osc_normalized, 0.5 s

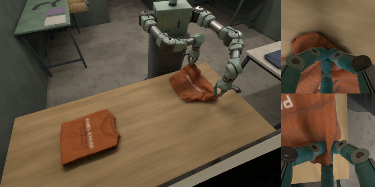R 287 168 97, -2 8 -100, -91 41 5, 1, tips 0 -12 146, 7 3 148, -7 2 148. L 651 235 100, 5 1 -100, 88 -47 4, 0, tips 0 7 148, 7 -4 147, -6 -7 149. Base. Camera 1174 -368 893, -61 5 -79, 11 99 -2

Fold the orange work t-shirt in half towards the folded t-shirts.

[0.025, -0.087, 0.089, 0.016, 0.010, 0.000, 0.43, 0.000, 0.000, 0.000, 0.000, 0.000, 0.000, 0.000, 0.000, 0.000, 0.016, -0.068, 0.060, 0.007, -0.016, 0.000, 0.34, 0.000, 0.000, 0.000, 0.000, 0.000, 0.000, 0.000, 0.000, 0.000, 0.000, 0.000, 0.000]
